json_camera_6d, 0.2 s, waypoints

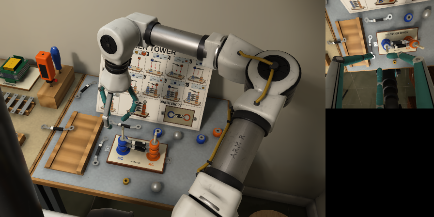R -152 33 876, -16 69 71, 68 60 -43, 44, tips 0 -28 199, 24 14 199, -25 14 200. Base. Camera 870, 9 -67 -74
{"arm": {"position": [-0.152, 0.033, 0.876], "rotation": [0.715, -0.418, 0.560, 0.681, 0.596, -0.425], "gripper": 0.044, "thumb": [0.000, -0.028, 0.199], "index": [0.024, 0.014, 0.199], "middle": [-0.025, 0.014, 0.200]}, "base": [0.000, 0.000, 0.000]}

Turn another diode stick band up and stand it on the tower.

{"arm": {"position": [-0.208, 0.062, 0.915], "rotation": [0.460, -0.618, 0.638, 0.880, 0.415, -0.232], "gripper": 0.044, "thumb": [0.000, -0.027, 0.199], "index": [0.024, 0.014, 0.199], "middle": [-0.025, 0.014, 0.200]}, "base": [0.000, 0.000, 0.000]}
